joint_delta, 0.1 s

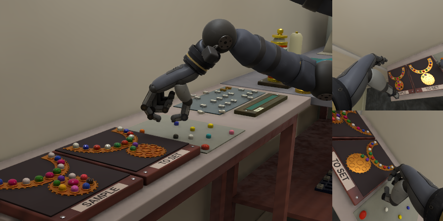R joints 47 41 -41 103 44 -79 27, 592 -209 49, 0 0 -100, 97 24 0, 10, tips 17 29 106, 17 64 108, 6 43 74, -10 40 65, -21 39 59. L joints 108 11 -70 71 67 -99 55, 611 11 365, 0 0 -100, -100 0 0, 96, tips 15 12 123, 21 -106 124, 4 -106 125, -13 -107 122, -28 -104 102. Torso joints 665. Camera 264 829 360, 29 -92 -25, -95 -31 4

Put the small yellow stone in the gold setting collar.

R462575540508555537453499t500500500i499500500m500500500r500500501l500500500
